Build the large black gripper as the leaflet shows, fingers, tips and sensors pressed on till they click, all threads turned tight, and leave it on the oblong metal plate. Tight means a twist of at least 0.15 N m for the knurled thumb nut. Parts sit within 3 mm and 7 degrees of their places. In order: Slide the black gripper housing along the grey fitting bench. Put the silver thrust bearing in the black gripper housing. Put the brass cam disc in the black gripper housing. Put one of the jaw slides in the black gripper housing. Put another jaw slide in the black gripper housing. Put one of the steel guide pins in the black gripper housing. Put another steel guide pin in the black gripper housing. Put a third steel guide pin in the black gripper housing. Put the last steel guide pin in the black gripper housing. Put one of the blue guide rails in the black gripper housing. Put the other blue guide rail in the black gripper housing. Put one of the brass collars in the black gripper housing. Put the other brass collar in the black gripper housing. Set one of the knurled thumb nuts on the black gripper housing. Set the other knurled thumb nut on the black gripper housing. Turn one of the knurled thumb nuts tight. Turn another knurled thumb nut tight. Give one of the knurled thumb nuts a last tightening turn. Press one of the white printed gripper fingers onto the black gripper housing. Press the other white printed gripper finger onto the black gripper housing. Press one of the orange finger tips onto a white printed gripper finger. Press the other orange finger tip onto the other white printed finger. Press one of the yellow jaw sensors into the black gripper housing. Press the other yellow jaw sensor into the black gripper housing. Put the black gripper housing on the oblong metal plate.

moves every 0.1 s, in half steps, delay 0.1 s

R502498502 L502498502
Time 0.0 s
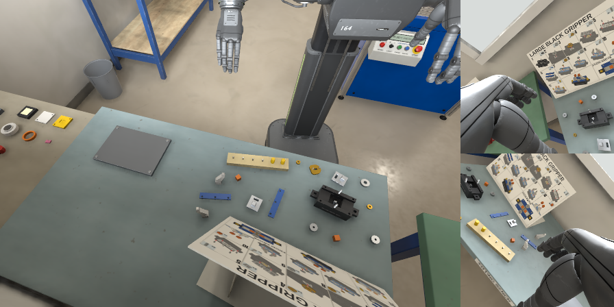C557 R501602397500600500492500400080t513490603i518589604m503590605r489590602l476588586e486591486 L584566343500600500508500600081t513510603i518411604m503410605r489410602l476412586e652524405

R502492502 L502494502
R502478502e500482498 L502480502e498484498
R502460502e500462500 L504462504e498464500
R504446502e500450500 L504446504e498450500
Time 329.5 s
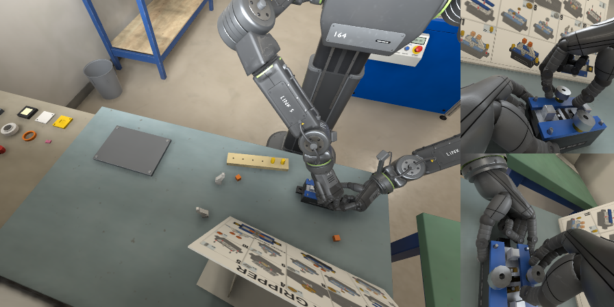C557 R561655316498600501563502422027t513520604i520559605m505559605r491535554l482533548e507565377 L572663319419553526531500595035t513493604i513428605m505463552r492464547l482464543e679610350

R502496500498446496500r500500501l500500501
R500498504500446498500r500500501l501500501e466600527
R498498504500438498500l501500501
R496500504500416500500r500499501
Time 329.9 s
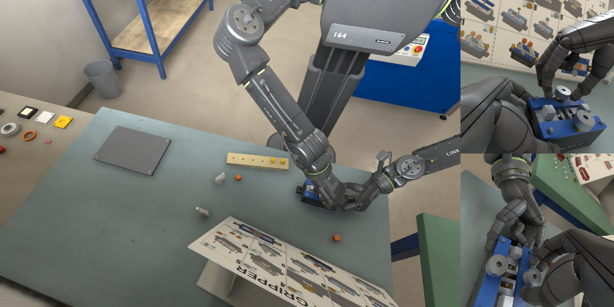C557 R561655315499600500585501447027t513519604i520559605m505559605r491535555l482533549e502579380 L572663319419553526531500595035t513493604i513428605m505463552r492464547l482464543e679610350

R498500504500390498500l500500501
R500498504500372498500e585552457
R502498504500372496500t500503500i500496500m500497500
R504494504500398496500t500505500i500495500m500495500
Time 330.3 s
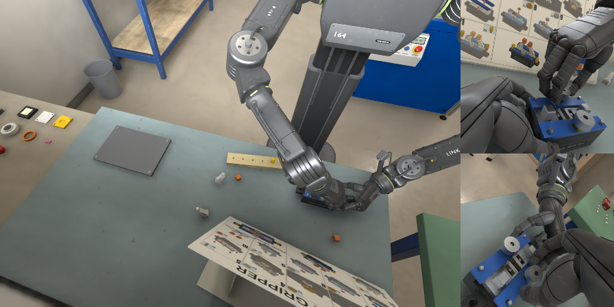C557 R561655315499600500599501511026t513520604i520558605m505559605r491534556l482533550e512589376 L572663319419553526531500595035t513493604i513428605m505463552r492464547l482464543e679610350

R504496506500432498500i500495500m500495500
R500496504500464500500t499500500i500499500m500499500
Rt501510497i499495498m500496498r500500499l500500499
Rt502521493i498490497m499491496r500500497l500500498
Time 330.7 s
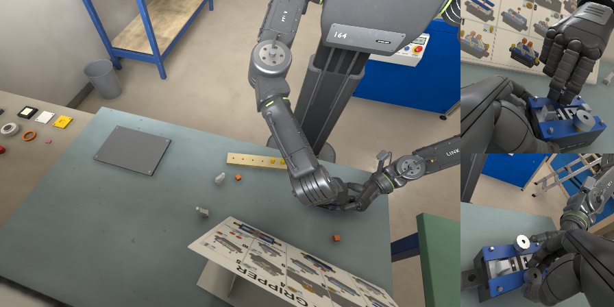C557 R561655315501600500592499540018t513523604i520554605m505554605r491534556l482533550e521591372 L572663319419553526531500595035t513493604i513428605m505463552r492464547l482464543e679610350

R500498504t503528488i498487495m499488494l501500498
Rt503527488i498486495m499488495l501501498
Rr500500498l501501498
Rt502524490i498488496m500490496r500500498
R500498502498526502500t501521492i499489497m500491497r500500498l500500498e474492506
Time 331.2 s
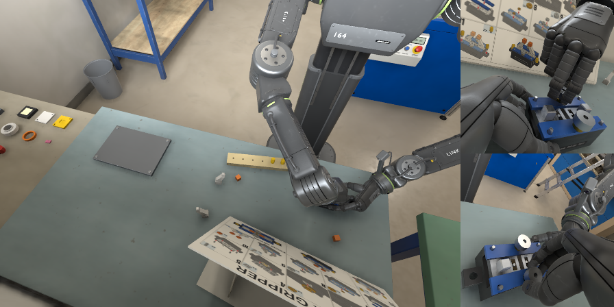C557 R561655315500600500591500540013t513526604i520552605m504552604r491534552l482534546e522591372 L572663319419553526531500595035t513493604i513428605m505463552r492464547l482464543e679610350

R500498502498564502500t501517494i499492498m501493498r500500498l500500498
R500498502500600502500t501513496i499494498m500495498r500500498
R498498504500618498500t501509498i498496499m500497499r500500498l500500498e403472546
R498498504498620498500t501506499i499497499m500498499r500501498
